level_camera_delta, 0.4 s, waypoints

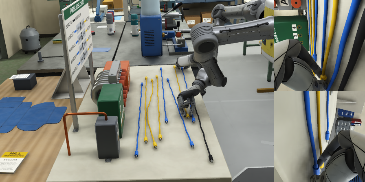R 260 712 2152, 1 57 82, -100 -3 3, 10, tips 15 31 134, 17 69 135, 7 47 80, -11 43 71. L 199 708 1446, -3 58 -82, 100 4 -1, 1, tips 16 -37 135, 17 -61 136, 7 -48 71, -11 -44 63. Base. Camera 724, -2 37 93, 100 5 0

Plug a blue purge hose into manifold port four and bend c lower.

R501502500500500500498t500502500i500500500m500500500r500500500 L503488424500499500499t504465484i507531484m500499497r500498497 B500500500
